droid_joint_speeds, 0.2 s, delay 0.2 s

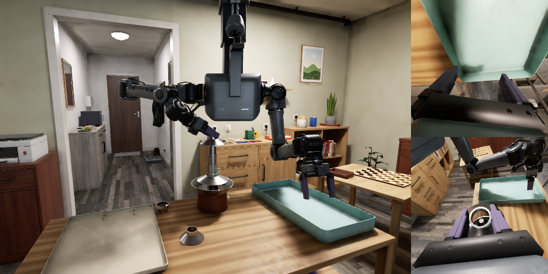R joints 96 65 -102 120 -48 48 -137, 341 -136 346, -39 75 -53, 88 47 0, 47. L joints 5 4 -1 108 3 -95 -2, 509 274 122, 31 6 -95, -2 100 5, 94. Torso joints 441. Base. Camera 1298 -196 473, -99 3 -14, 3 100 0

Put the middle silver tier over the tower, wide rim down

[-0.26, -0.10, -0.15, -0.15, 0.09, -0.17, -0.28, 0.64, 0.00, 0.00, 0.00, 0.00, 0.00, 0.00, 0.00, 0.00, 0.000, 0.000, 0.000, 0.00]
